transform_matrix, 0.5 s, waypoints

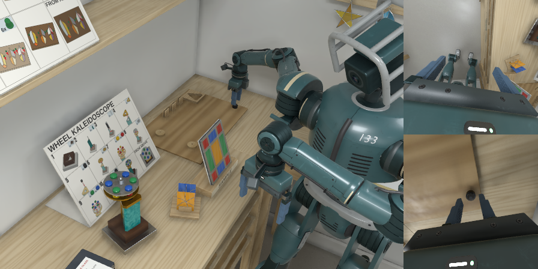R -255 -696 49, 0 0 -100, -95 -30 0, 38. L 415 -31 339, 0 0 -100, 0 -100 0, 110. Base. Camera 1119 415 1145, -58 -55 -60, -72 69 6
right matrix: 0.298 -0.955 0.000 -0.255 -0.955 -0.298 -0.001 -0.696 0.001 0.000 -1.000 0.049; gripper: 0.038
left matrix: 1.000 0.000 0.000 0.415 0.000 -1.000 0.000 -0.031 0.000 0.000 -1.000 0.339; gripper: 0.110
base: 0.000 0.000 0.000

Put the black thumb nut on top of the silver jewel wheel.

right matrix: 0.297 -0.955 -0.001 -0.255 -0.955 -0.297 -0.001 -0.696 0.001 0.001 -1.000 0.023
